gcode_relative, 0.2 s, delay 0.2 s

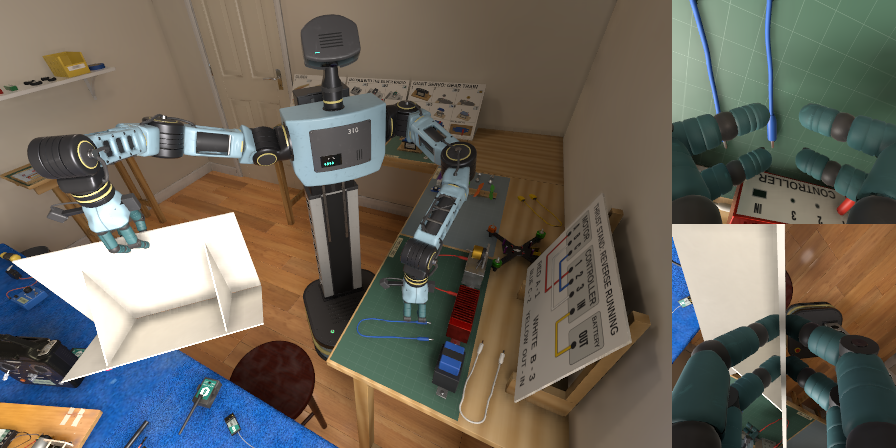R 406 -550 391, -17 0 -99, -99 0 17, 0, tips 19 -6 130, 19 6 130, -19 6 130, -19 -6 130. L 532 52 43, -2 1 -100, -91 41 2, 17, tips 19 17 109, 19 -17 109, -19 -16 109, -19 16 109. Base. Camera 1009 -254 800, -76 18 -62, 29 96 -8

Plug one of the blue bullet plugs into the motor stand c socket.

T1 G91 G1 X-0.2 Y0.3 Z0.3
T2 G91 G1 X0.0 Y0.0 Z0.0 A0.0 B0.0 C0.0 S17.3
